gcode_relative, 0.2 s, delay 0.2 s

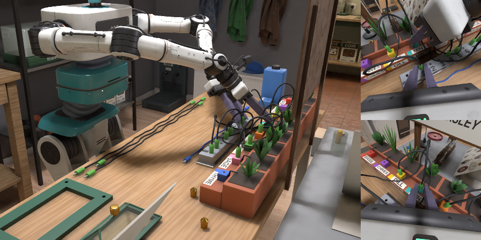R 720 58 950, 64 32 -70, 44 -90 0, 20. L 620 94 915, 67 -29 -69, -40 -92 0, 20. Base. Camera 943 -1114 1412, -39 84 -38, 90 43 2

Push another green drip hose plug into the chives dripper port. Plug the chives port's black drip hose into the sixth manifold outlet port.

T1 G91 G1 X-7.5 Y-4.1 Z10.7
T2 G91 G1 X-8.6 Y3.9 Z10.5
